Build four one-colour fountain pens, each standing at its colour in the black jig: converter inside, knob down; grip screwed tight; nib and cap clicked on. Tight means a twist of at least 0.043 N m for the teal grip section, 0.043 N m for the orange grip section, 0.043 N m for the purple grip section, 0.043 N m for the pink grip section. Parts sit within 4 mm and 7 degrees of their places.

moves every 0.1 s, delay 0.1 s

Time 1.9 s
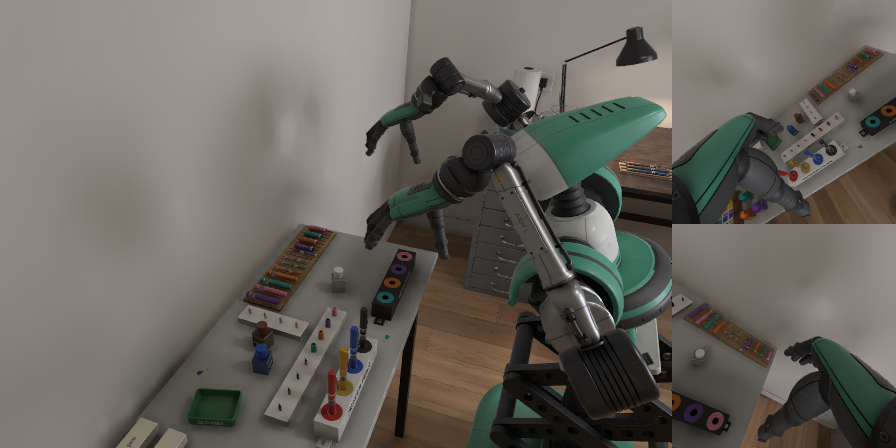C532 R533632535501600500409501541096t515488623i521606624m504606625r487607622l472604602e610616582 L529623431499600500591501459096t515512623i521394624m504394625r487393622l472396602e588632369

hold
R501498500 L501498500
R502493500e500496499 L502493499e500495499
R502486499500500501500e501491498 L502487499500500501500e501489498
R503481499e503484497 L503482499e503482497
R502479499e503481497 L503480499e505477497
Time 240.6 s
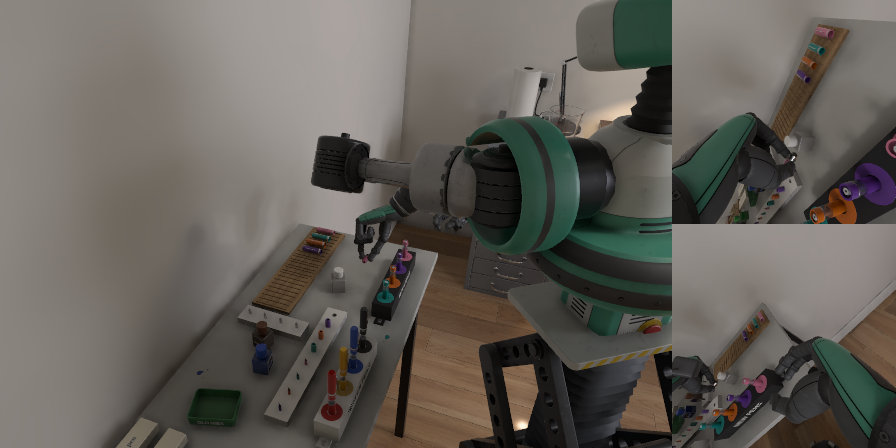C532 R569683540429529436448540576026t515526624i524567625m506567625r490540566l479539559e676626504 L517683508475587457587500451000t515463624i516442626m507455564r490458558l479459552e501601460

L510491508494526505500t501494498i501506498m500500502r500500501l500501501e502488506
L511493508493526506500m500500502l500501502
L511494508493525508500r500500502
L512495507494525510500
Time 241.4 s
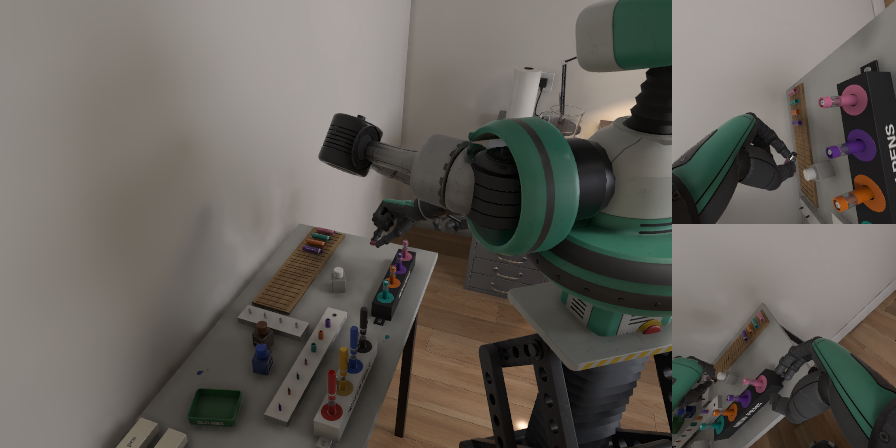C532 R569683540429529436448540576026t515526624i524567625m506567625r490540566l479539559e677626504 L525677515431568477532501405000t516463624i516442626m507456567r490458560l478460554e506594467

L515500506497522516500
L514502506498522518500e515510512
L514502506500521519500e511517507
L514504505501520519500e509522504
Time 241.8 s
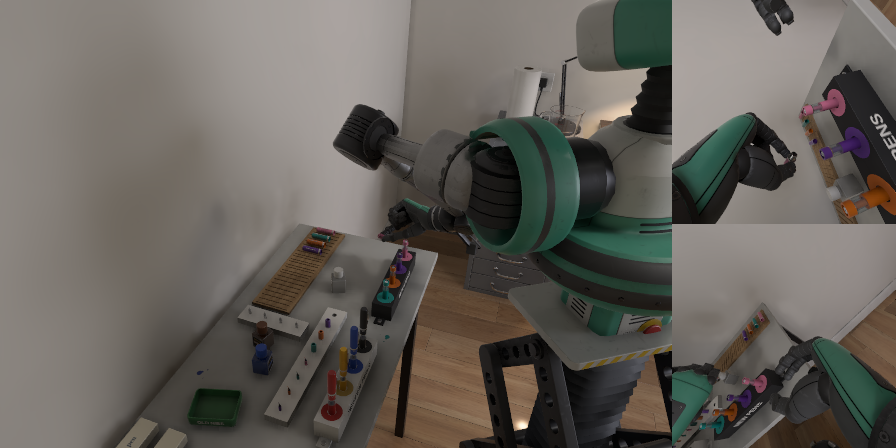C532 R569683540429529436448540576026t515526624i524567625m506567625r490540566l479539559e676626504 L530676519412548500500500400000t516463624i516442626m507456567r490459560l478460554e513594473

L513504505503520519500t500494499e508523502
L512505504504519520500t500493498i501507498e508525500
L512505504506519521500t500492498i501508498m500500499r499499499e508525499
L511506503508518521500t501491497i502509497m500500498l501500499e509526497
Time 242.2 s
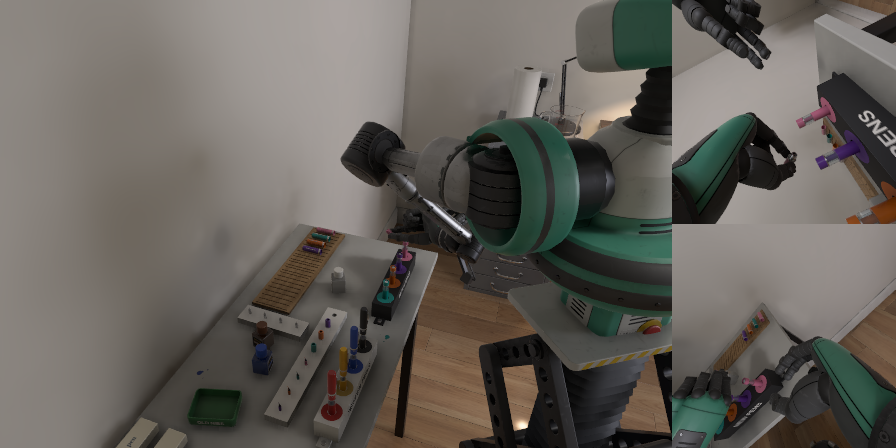C532 R569684540429529436448540576026t515526624i524567625m506567625r490540566l479539559e677626504 L536677522406522527472500404000t515463624i516442626m507456567r490459560l478460554e517604474

L511508503509517521500t501490497i502510497m500500497r500499498l500499498e508527495
L510508503510517520500t501489496i502511496r500499498e507526493
L509509503511516520500t501490497i501509497m500499498r500499498l500499498e506526492
L508508503512516519500i501510497r500499498e505525490
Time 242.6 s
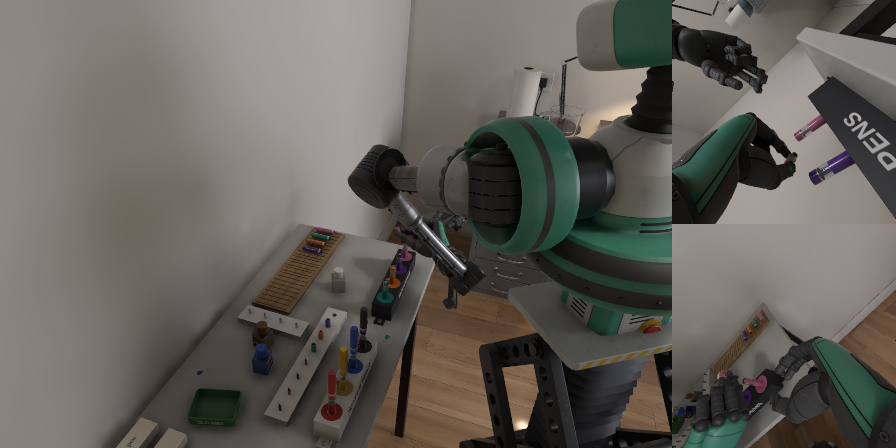C532 R569683540429529436448540576026t515526624i524567625m506567625r490540566l479539559e676626504 L541679524414490550450501414000t515463624i516442626m507456565r490458558l478459553e520615472

L506508502512514517500t501489496i501511496m500500499e504524489
L504505501509511513500m500500499e503518491
L503504501506507508500t501491497i502510497e502511494
L501501501503503504500t501495499i501506498e501505497
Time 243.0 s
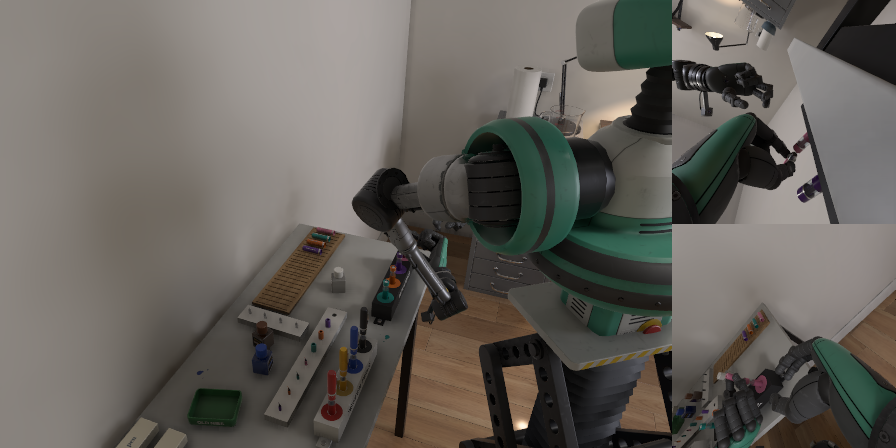C532 R569684540429529436448540576026t515526624i524567625m506567625r490540566l479539559e677626504 L544681525431462561434500425000t515463624i516442626m507455563r490457556l478458551e522624468

Li501505499m500501502r500501502l501501501
Lm500501503l501501502
Lm500501503r500501503
L500500500m500500502l500500502
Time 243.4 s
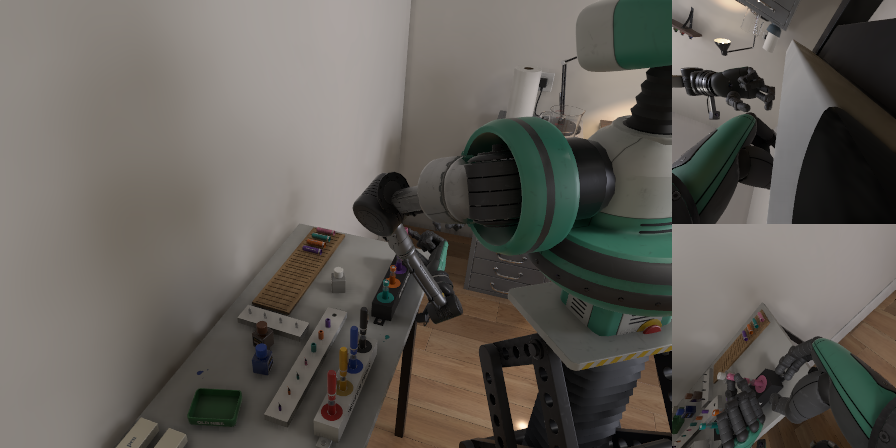C532 R569683540429529436448540576026t515526624i524567625m506567625r490540566l479539559e677626504 L545681526434458562432500427000t516463625i516441626m507456565r490458558l479459552e522626467

Le493505491
Le487510482
Lt500494498i501507498m500500501e485512477
L500499500500501500500t500495498e487512476
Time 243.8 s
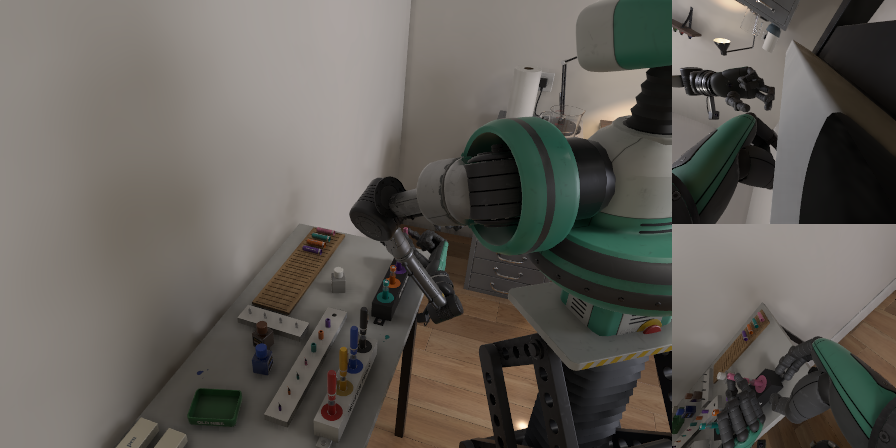C532 R569684540429529436448540576026t515526624i524567625m506567625r490540566l479539559e677626504 L545681526433458562432500426000t516463625i516441626m507456567r490458560l478459554e519628464

Lt501494498e489513475
Le491513475
Lt501493498e494511479
Lt500494498m500500499
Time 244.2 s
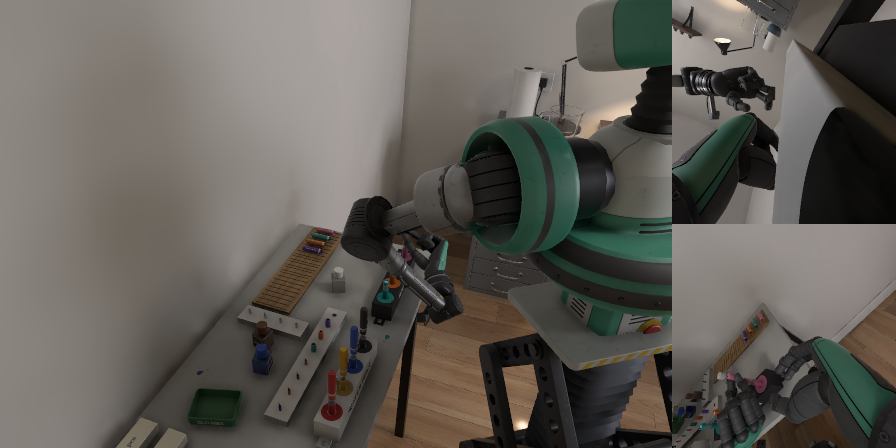C532 R569683540429529436448540576026t515526624i524567625m506567625r490540566l479539559e676626504 L545681526433458562432500427000t516463624i516442626m507456567r490458560l478459554e514633454

Li500506498
hold
Lm500500501
hold
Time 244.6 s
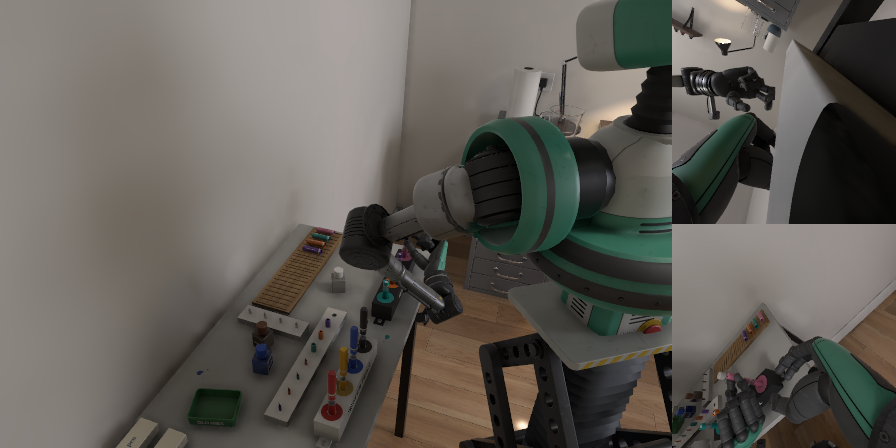C532 R569683540429529436448540576026t515526624i524567625m506567625r490540566l479539559e676626504 L545681526434458562432500427000t515463624i516442626m507456567r490458560l478459554e514634451

L500500500500499500500
L500500500500496500500
L501500501500492500500
L502500502500487500500
L502499502500483500500
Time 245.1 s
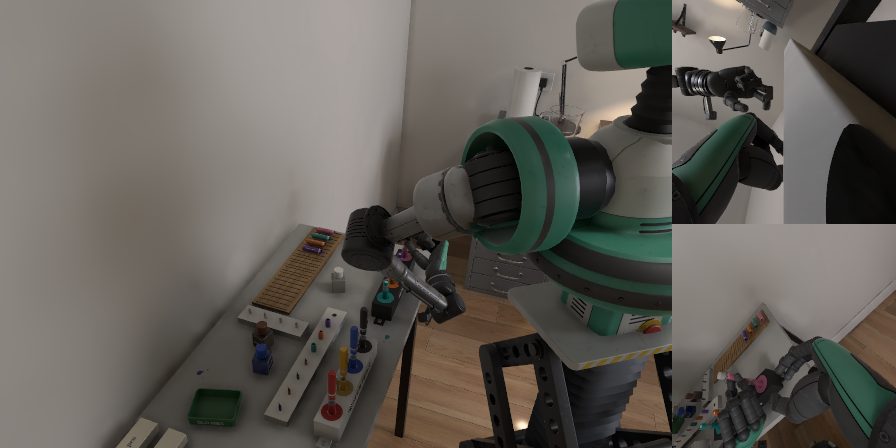C532 R569683540429529436448540576026t515526624i524567625m506567625r490540566l479539559e676626504 L545681526431458558436500423000t515463624i516442626m507456568r490458560l478459554e515636452

L502500502500481500500
L502499503500481500500
L502500503500482500500e522515501
L501500502500486500500i501506498
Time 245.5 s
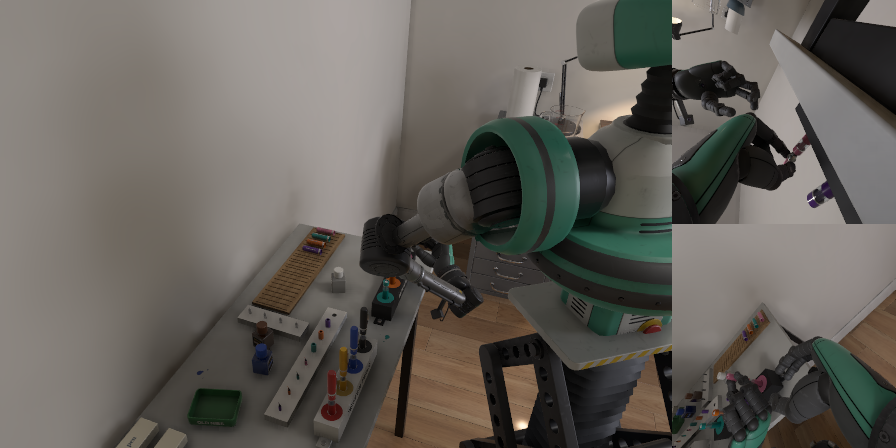C532 R569683540429529436448540576026t515526624i524567625m506567625r490540566l479539559e676626504 L545681526418458539457500410000t515463624i516442626m507456568r490458560l478459554e524641453

L501500500500490500500e513510496
L501499501500495500500
L500500500
hold
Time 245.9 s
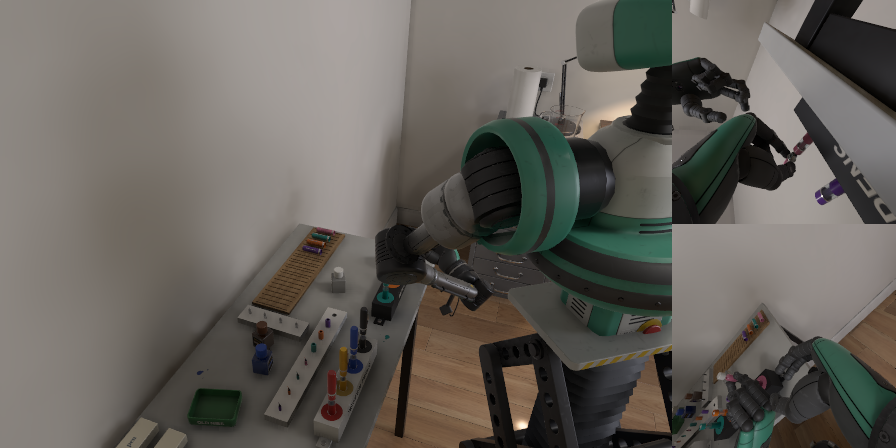C532 R569683540429529436448540576026t515526624i524567625m506567625r490540566l479539559e677626504 L545681526413458525472500404000t515463624i516442626m507456568r490458560l478459554e530645452

hold
L500500500499500501500
L500500500499500503500e502504495
L501501499499500505500e504505494
L501503499499500506500
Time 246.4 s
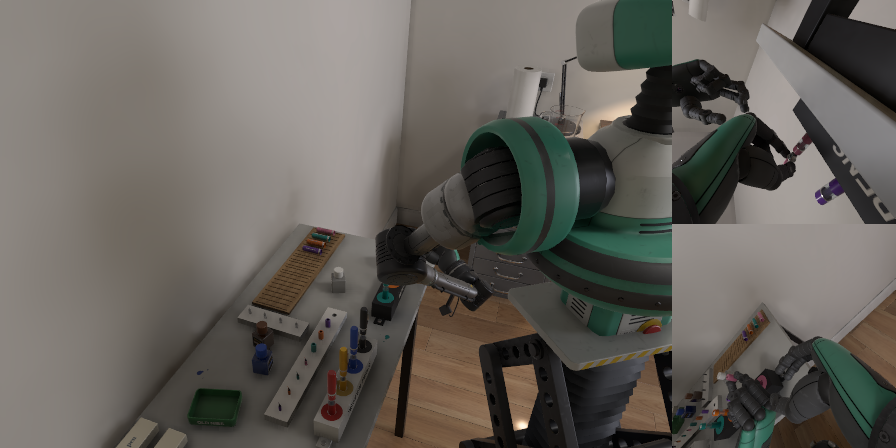C532 R569683540429529436448540576026t515526624i524567625m506567625r490540566l479539559e677626504 L545681526414456525472499404000t515463624i516442626m507456568r490458560l478459554e530646452

L501504499499500506500
L500506499499500504500
L500507499
L500506500
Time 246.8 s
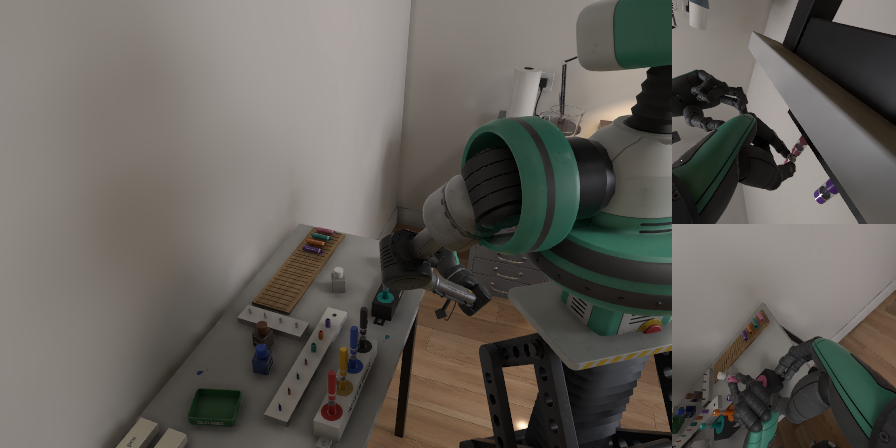C532 R569683540429529436448540576026t515526624i524567625m506567625r490540566l479539559e676626504 L545682526417450526473496404000t515463624i516442626m507456568r490458560l478459554e532647451

L501504500
L500503500
hold
hold
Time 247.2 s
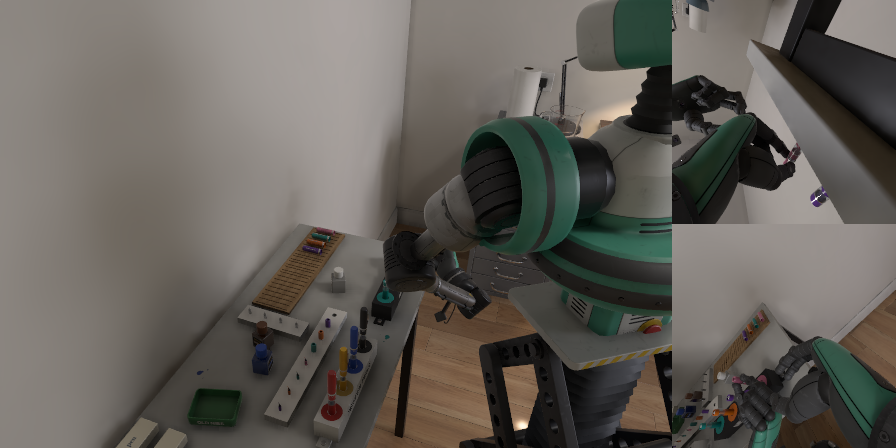C532 R569683540429529436448540576026t515526624i524567625m506567625r490540566l479539559e676626504 L546684526417450526473496404000t515463624i516442626m507456568r490458560l478459554e534648451

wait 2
Lt500497499i500503499
Lt499500500i500501500
Lt500501500i500499500
Lt500502500i500498500
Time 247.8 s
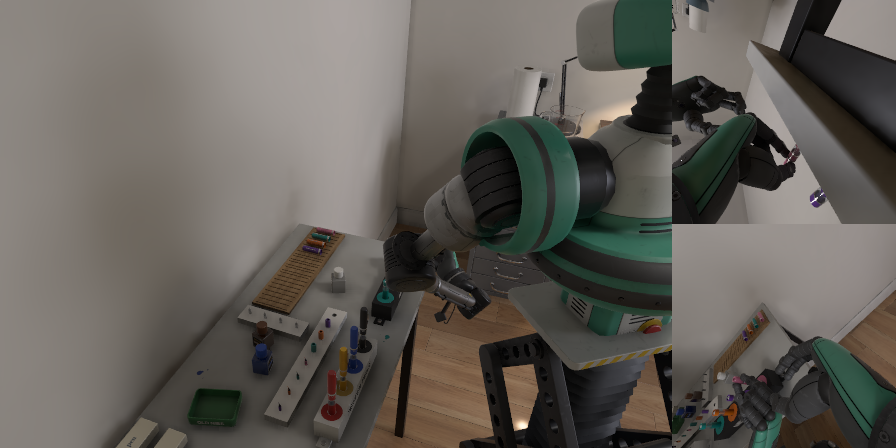C532 R569683540429529436448540576026t515526624i524567625m506567625r490540566l479539559e676626504 L545685526417450526473495404000t515464624i516441626m507456568r490458560l478459554e534648451

Lt500502500i500498500
Lt500503500i499497500
Lt500506500i499494499m500500502r500500502l500500502
Lm500501504l501502503
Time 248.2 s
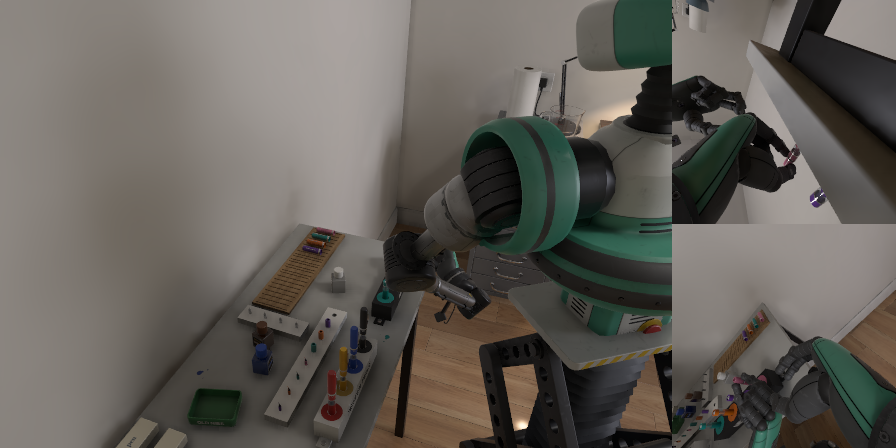C532 R569683540429529436448540576026t515526624i524567625m506567625r490540566l479539559e676626504 L545685526417450526473495404004t515466624i515439626m507456568r490458560l478459554e534648451

Li500497500
Li500499500m499501503r500500502l501501503
Lm499500502l500500502
Lm499500502r500500502
Lr500500502l500500501
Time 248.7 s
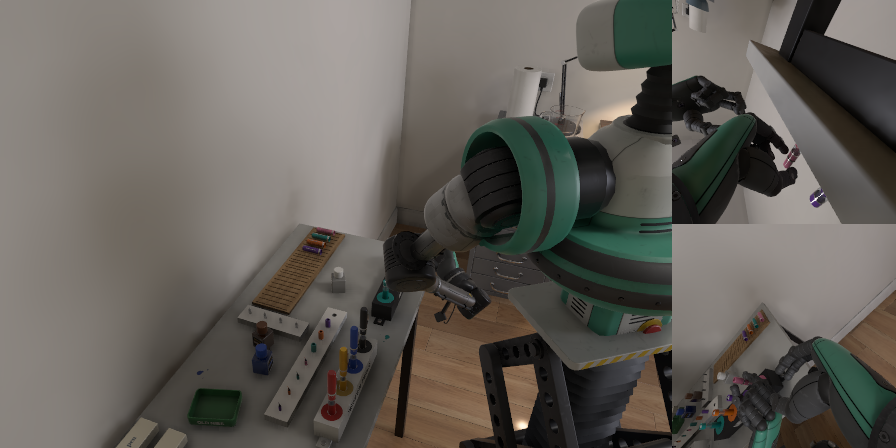C532 R569683540429529436448540576026t515526624i524567625m506567625r490540566l479539559e676626504 L545685526417450526473495404011t515471624i515434625m506457573r490458564l479461559e534648451

L500498500
L501494499r500501501
L503488499r500501501
L505483499502499498500e493499497
L505481499505497495500r500501501e498503495
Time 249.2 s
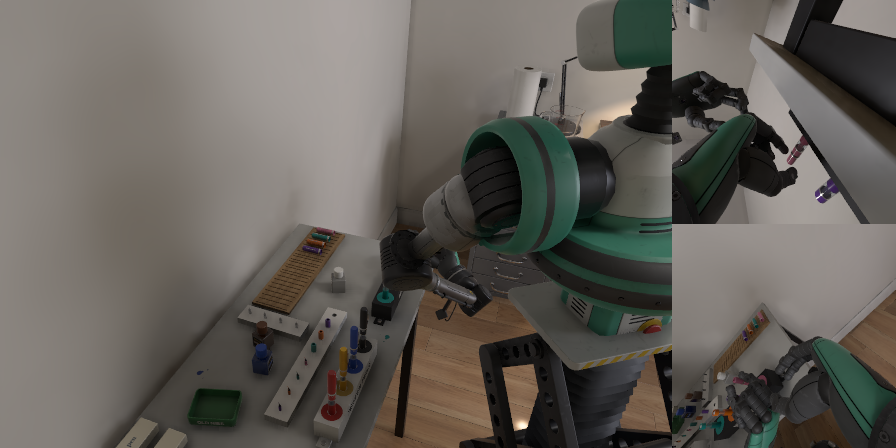C532 R569683540429529436448540576026t515526624i524567625m506567625r490540566l479539559e676626504 L546681526417450526472496404011t515471624i515434625m506457574r490459565l479461559e532647451

L504483500509494491500e508508494
L503486502513490486500e520511495
L502489503516488483500e527512496
L501490503517488481500e530511497
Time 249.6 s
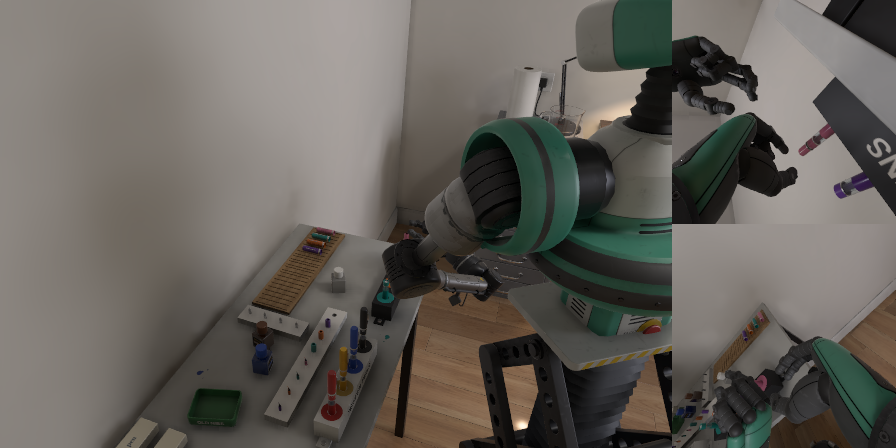C532 R569683540429529436448540576026t515526624i524567625m506567625r490540566l479539559e677626504 L547675525408462511483513402011t515471624i515434625m506457574r490460566l479461559e534650448

L499491503517488481500e528507501
L498491503517487481500e525503505
L498491503517487481500e525502506
L499492503517488481500e522501506
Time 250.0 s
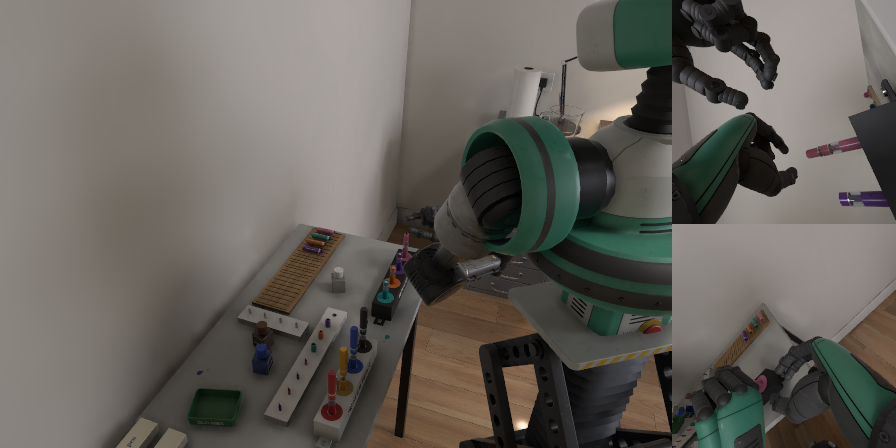C532 R569683540429529436448540576026t515526624i524567625m506567625r490540566l479539559e676626504 L546673526401490487508537407011t515471624i515434625m506457574r490460566l479461559e546653448

L498492503517488482500
L497492503517487482500
L496491503517487481500e515497507
L496492502517488481500e512498506
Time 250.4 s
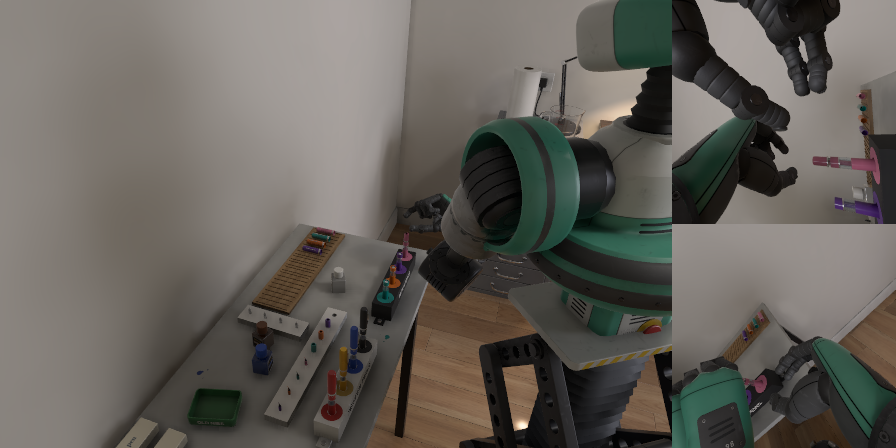C532 R569683540429529436448540576026t515526624i524567625m506567625r490540566l479539559e676626504 L546671526407522471536551422011t515471624i515434625m506457574r490460566l479461559e554652451

L496493501517488481500e512498504
L496493501517487481500e513498503
L496494501517487481500e515499501
L496495501517488481500e513500500
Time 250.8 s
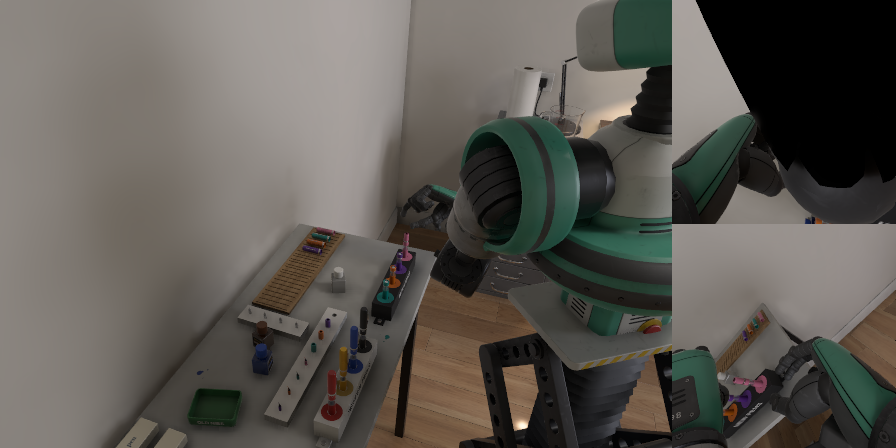C532 R569683540429529436448540576026t515526624i524567625m506567625r490540566l479539559e676626504 L545669527424555465564553444011t515471624i515434625m506457574r490460566l479461559e559651453

L496495500517488482500e512500500
L496496499517487482500e510499500
L496497499517487481500e509500499
L497498499517488481500
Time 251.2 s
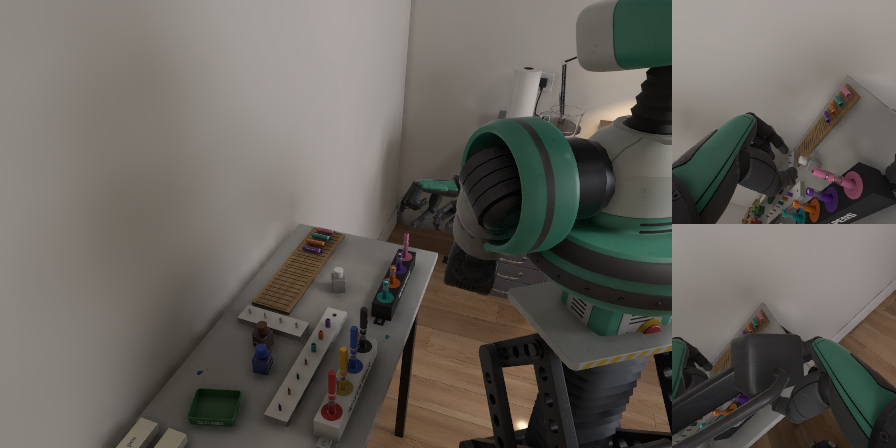C532 R569683540429529436448540576026t515526624i524567625m506567625r490540566l479539559e677626504 L544669527449581470585542469011t515471624i515434625m506457574r490460566l479461559e564651452

L497499499517488481500
L497499498517488481500e505501496
L497500497516488482500
L498501497515488483500e500503494
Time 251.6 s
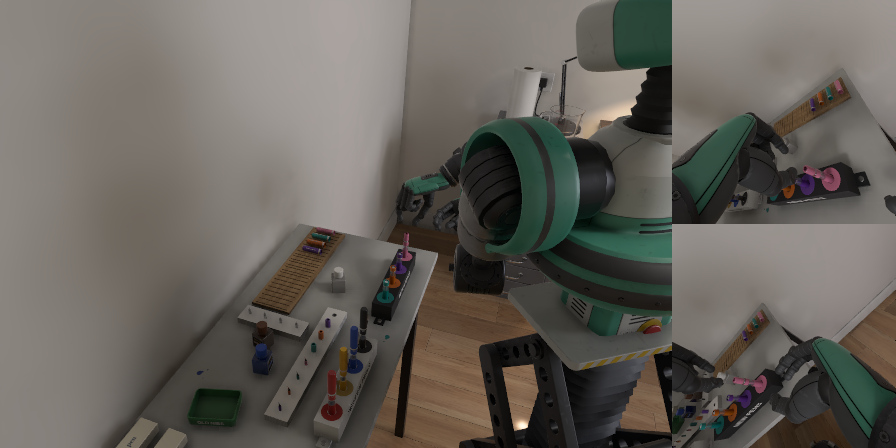C532 R569683540429529436448540576026t515526624i524567625m506567625r490540566l479539559e677626504 L544669527479597485598520492011t515471624i515434625m506457574r490460566l479461559e567652451

L499502497513490485500
L499501498509493490500e497503496
L500500499505496494500
hold
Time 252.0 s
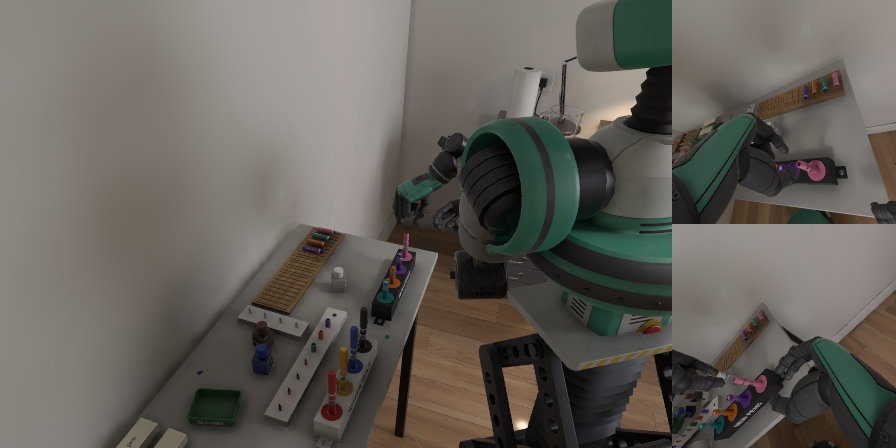C532 R569683540429529436448540576026t515526624i524567625m506567625r490540566l479539559e676626504 L544670527499600499600501506011t515471624i515434625m506457574r490460566l479461559e567653449

L500500500
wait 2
Lt500502500i500498500m500500501
Lt500510502i500488502m500499512
Lt500524502i501475502m499489532
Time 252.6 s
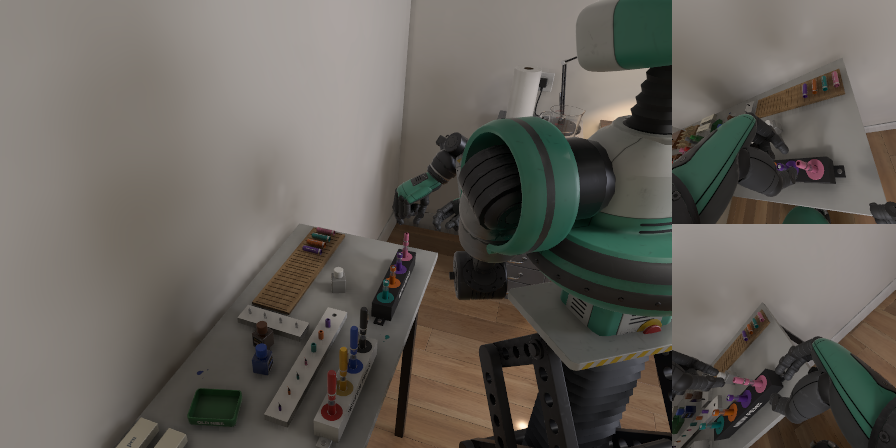C532 R569683540429529436448540576026t515526624i524567625m506567625r490540566l479539559e677626504 L544670527500600500600500507011t515472624i515434625m506457574r490460566l479461559e567653448

Lt500534500i504468500m498460547
Lt500531497i507475498m500440538
Li507484497m501455518
Lm502472502
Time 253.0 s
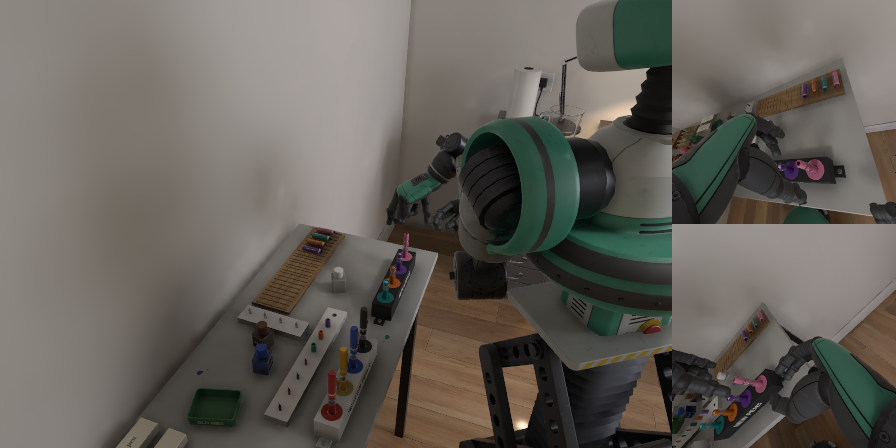C532 R569683540429529436448540576026t515526624i524567625m506567625r490540566l479539559e677626504 L544670527500600500600500507078t515505625i519401626m504422623r490460566l479461559e567653448

hold
hold
R503500498501503501500 L500501500t500495501i500508501m500508500
R506500496503506502500 L500502500t500489501i500514501m500512500
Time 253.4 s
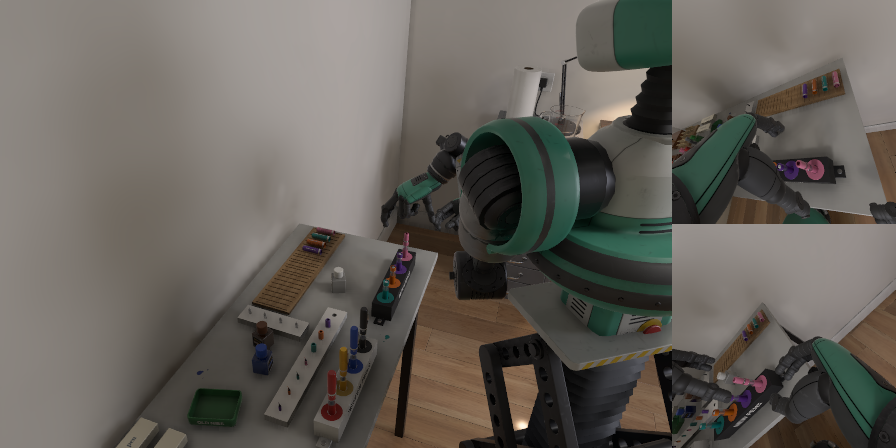C532 R569683540429529436448540576026t515526624i524567625m506567625r490540566l479539559e677626504 L544670527500600500600500507096t515512623i523394624m506394625r490460566l479461559e567653448

R511502491505512503500 L501504499t500485501i500514501m500512500e495502498
R514503486508517504500 L501505499t500487500i500511500m500511500e492502497
R515505480509520505500 L500506499t500488500i500512500m500512500e493502497
R512505476510521506500 L500506499t500487500i500511500m500512500e495502497
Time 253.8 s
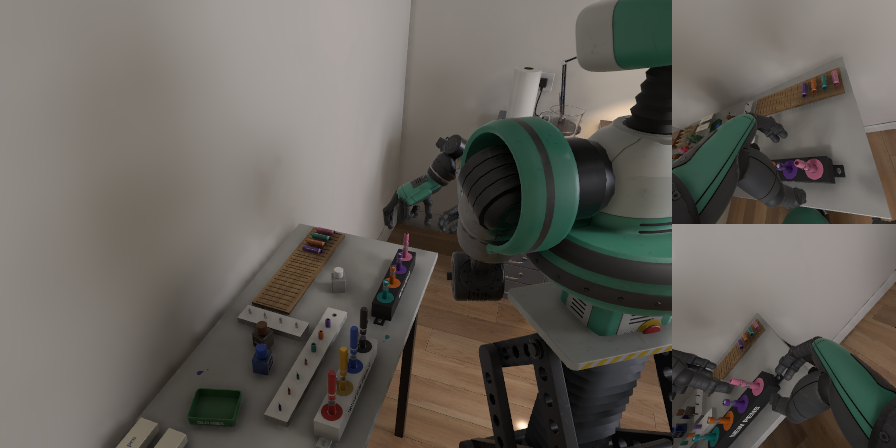C532 R572684537419531450460533586026t515526624i524567625m506567625r490540566l479539559e687628500 L544672527500600500600500507073t515497624i523410626m506408625r490460566l479461559e565654448

R507507474510521506500 L500505499t500487500i500511500m500512500e496502497
R502508474510521506500e511532463 L500503499t500489500i500512500m500512500e497501498
R493508476510522506500e497535463 Lt500490500i500512500m500512500
R484509478510522506500 Lt500491500i500511500m500512500
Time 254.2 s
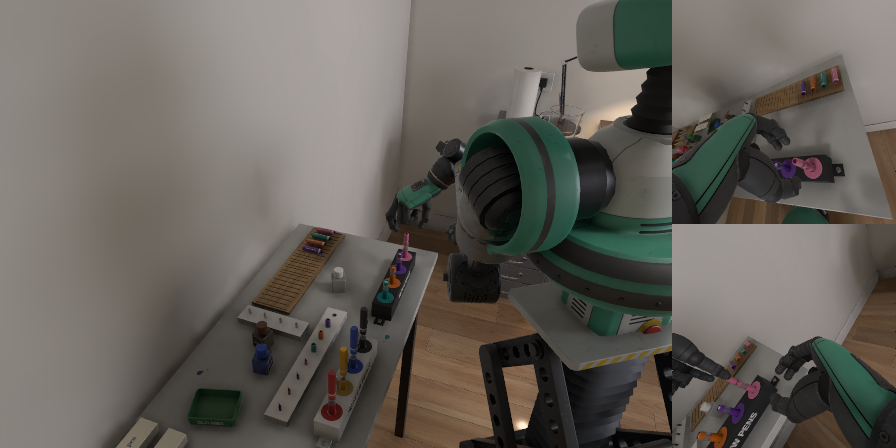C532 R575687528407530481485517597026t515526624i524567625m506567625r490540566l479539559e696637488 L544674526500600500600500507044t515483624i523425626m506424625r490460566l479461559e564654447

R474509481510521506500 Lt500491500i500506500m500505500
R469508486509519505500 Lt500497500i500503500m500504500
R472505491506514504500 Lt500497500
R480504495504509503500 Li500502499m500503499
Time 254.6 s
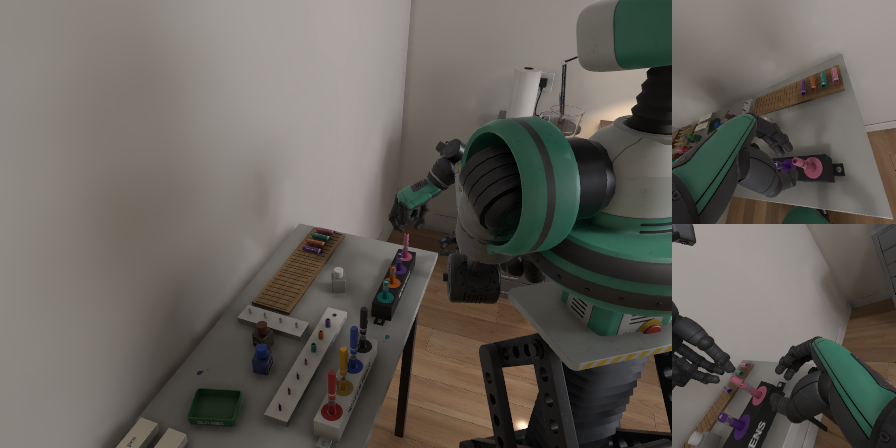C532 R566690522404523513514503599026t515526624i524567625m506567625r490540566l479539559e685651475 L544674526500600500600500507024t515473624i523435626m506434626r490460566l479461559e564654447

R490502498502505501500 Lt501492498i500505498m500505498r500500498l500500499
Lt500498500i500501500m500501500r499500500l500500501
L500500500i500498501m500499501l500500501
Lr500500501
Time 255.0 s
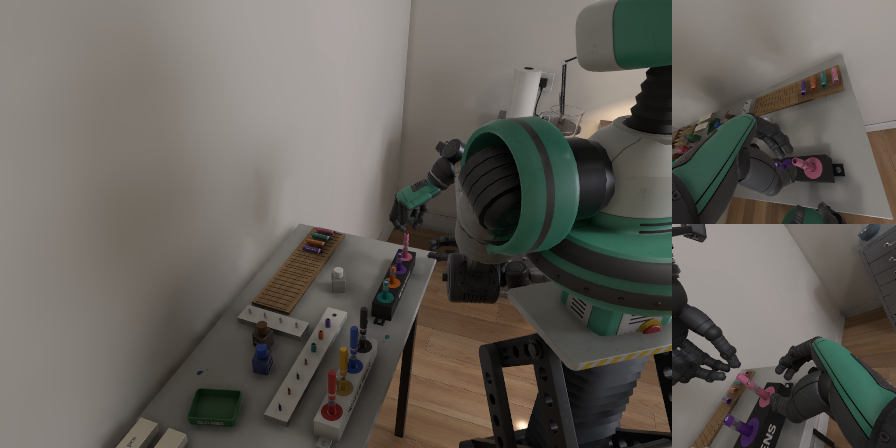C532 R561691522405521522523500597026t515526624i524567625m506567625r490540566l479539559e677654471 L544674526500600500600500507015t515468623i523438624m506438624r490460565l479461559e564654447

R499500500
R496500501 L500501500m500499500
R491500502 L500502500
R484500504 L500505500e495501499
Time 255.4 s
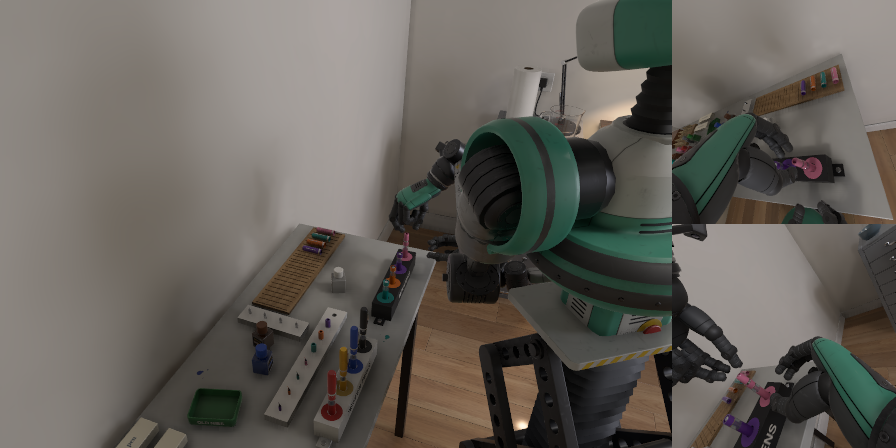C532 R560691522405521522522500597026t515526624i524567625m506567625r490540566l479539559e677654472 L544674526500600500600500507020t515471624i523435626m506436626r490460566l478461560e564654447

R478499505 L500507500e492501498
R475499505 L500509500e492501498
R477500505 L500509500e493501498
R481500504 L501509500e493502498
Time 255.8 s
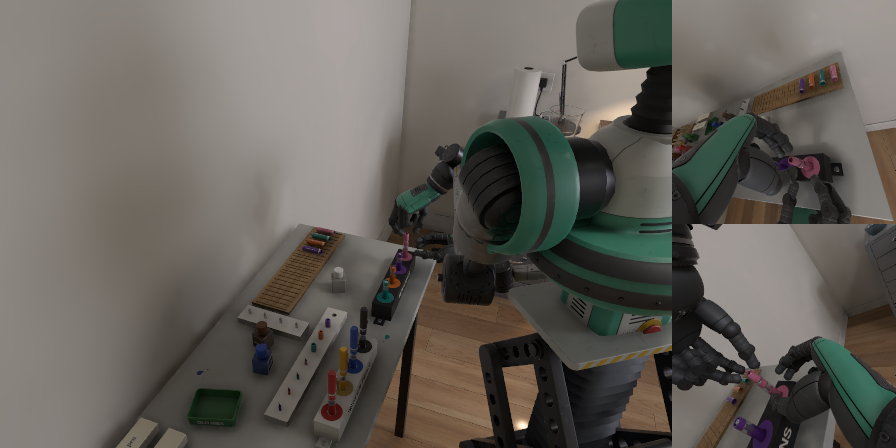C532 R551691524405521522522500597026t515526624i524567625m506567625r490540566l479539559e669655473 L544678526500600500600500507020t515471624i523435626m506436625r490460566l478461560e561654447

R485500503 L500507500e493501499
R490500502 L500505500e493500499
R493499501 L500503500e493500500
hold
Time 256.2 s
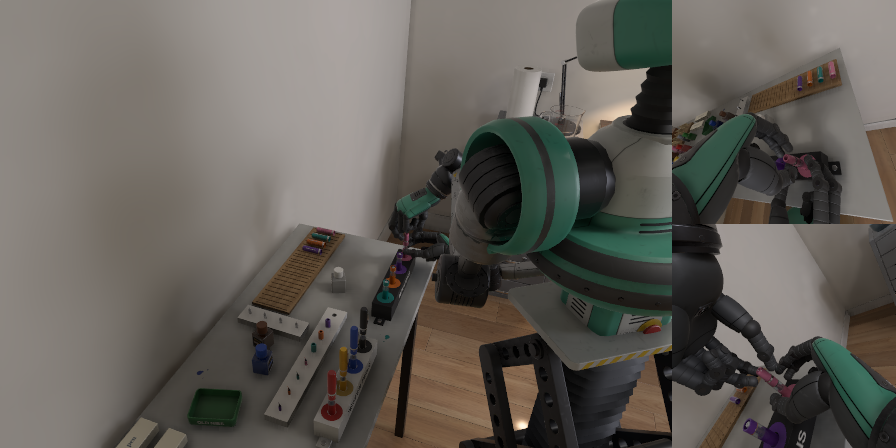C532 R545691526405521522522500597026t515526624i524567625m506567625r490540566l479539559e662655473 L544680526500600500600500507020t515471624i523435626m506436625r490460566l478461560e558655446

L500500500
hold
hold
R500500500t500501500i500498500m500498500
Rt500504500i500495500m500496500
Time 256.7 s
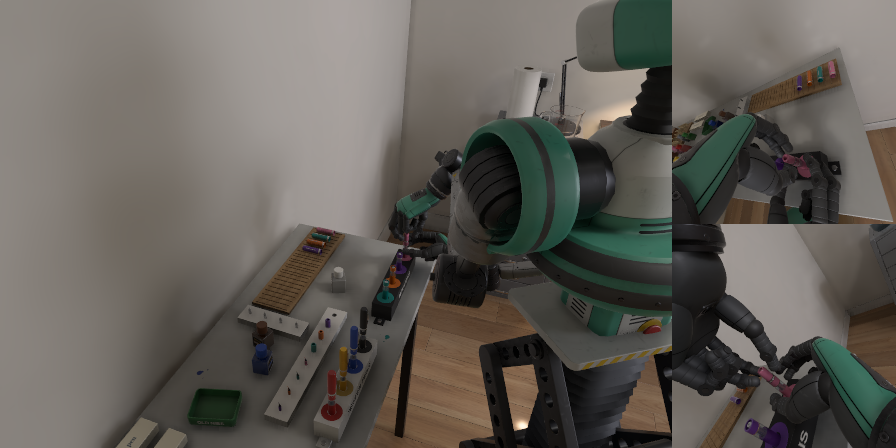C532 R545691525405521522522500597026t515526624i524567625m506567625r490540566l479539559e661655473 L544681526500600500600500507020t515471624i523435626m506436625r490460566l478461560e557655446

hold
Ri499495500m500496500
Rt500503500i499495500m500496500
Ri500495500m500496500
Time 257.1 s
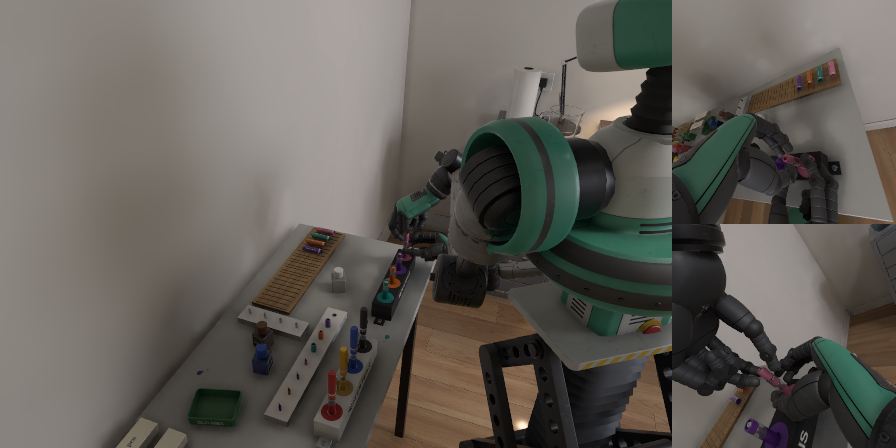C532 R545691526405521522522500597017t515530624i524561625m506562625r490540566l479539559e661655473 L544681526500600500600500507020t515471624i523435626m506436625r490460566l478461560e557655446

Rt500503500i500495500m500496500
Rt500503501i500495500m500496501
Rt500499501i500499500m500496501
Rt500501500i500498500m500499500
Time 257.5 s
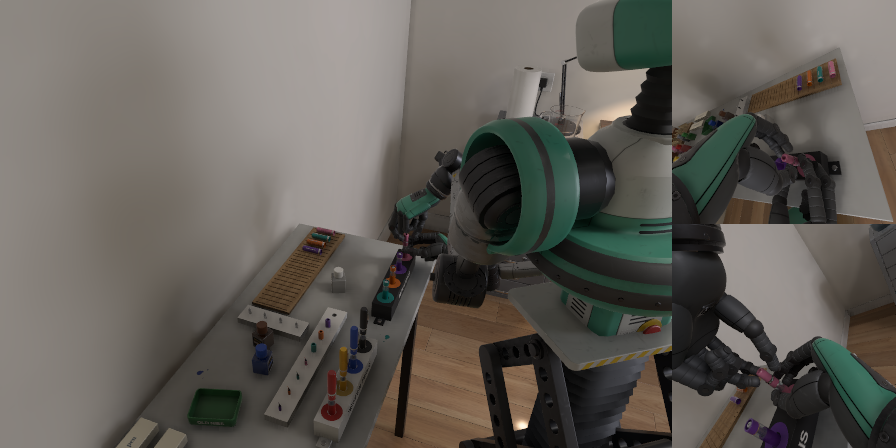C532 R545691526405521522522500597011t515531625i524557626m506558626r490540566l479539559e661655473 L544681526500600500600500507020t515471624i523435626m506436625r490460566l478461560e557655446

Rt501512496i499494498m500496497r500500499l500500499
Rt502523492i498489496m499492495r500500497l500500498
Rt503529488i497486494m499488493l501500497
Rr500500497
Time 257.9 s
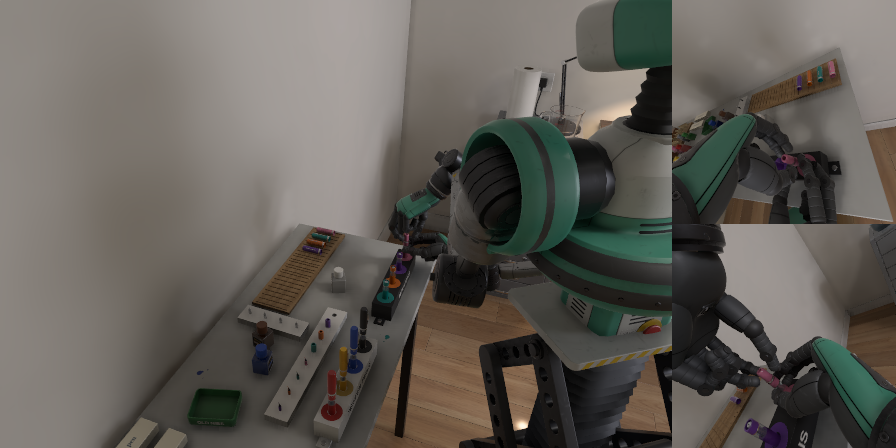C532 R545691526405521522522500597008t515533624i524556626m506557625r490540564l479539558e661655473 L544681526500600500600500507020t515471624i523435626m506436625r490460566l478461560e557655446

Ri496485494m499487494r500500497l501501497
hold
Rr500500497l500500498
Ri497484493r500501497l500500498 Lt500497500i500504500m500503500
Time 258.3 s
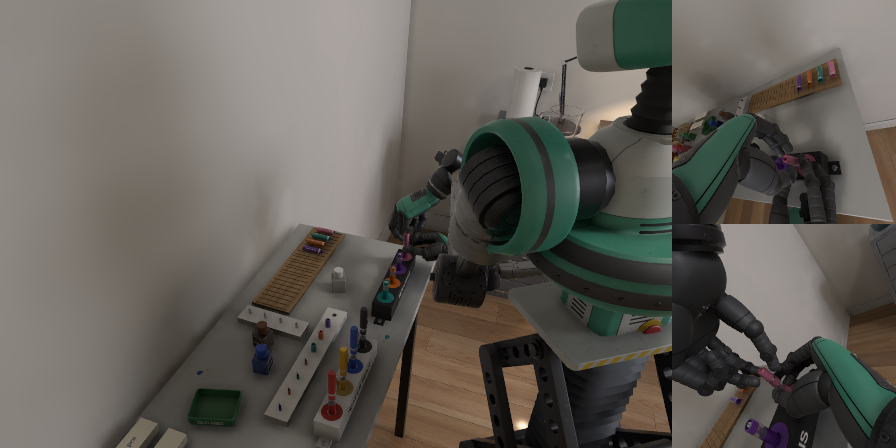C532 R545691526405521522522500597007t515534624i523556626m505557625r490540561l479540555e661655473 L544681526500600500600500507020t515471624i523435626m506436625r490460566l478461560e557655446

L500500500t500495500i500506500m500505500
Rr500501497l500501498 L500501500501503500500t500495500i500506500m500505500e492501497
L500501500501515500500t500495500i500506500m500505500e481503489
L500500499500529500500t500495500i500506500m500505500
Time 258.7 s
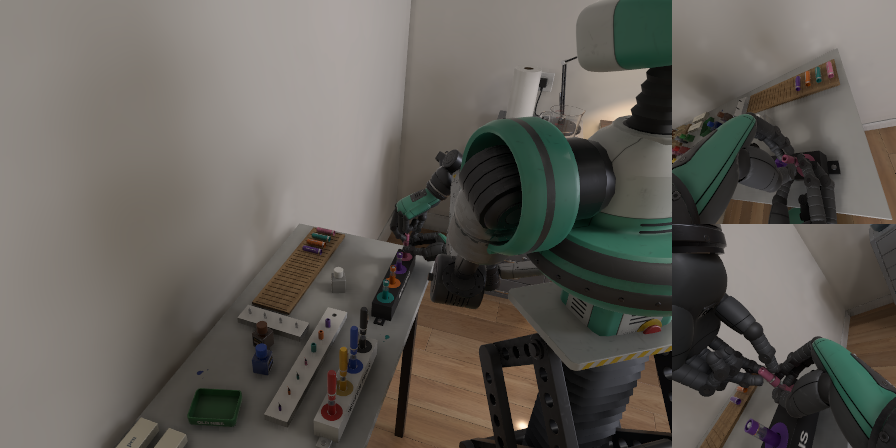C532 R545691526405521522522500597007t515534624i523556626m504556625r490541558l479540552e661655473 L544681527500600500600500503010t515466624i523441626m506440626r490460566l478461560e556655446

Rr500501499l500501499 L500499498500543500500t500495500i500506500m500506500
L500500498500553500500t500499499i500503499m500501499e458505462
L500500499500558500500t500493497i499505498m500503498r500500499l501500499
Rt503526489r499501499 L499500499500559499500t501486494i498507496m500505496r500500497l501500497
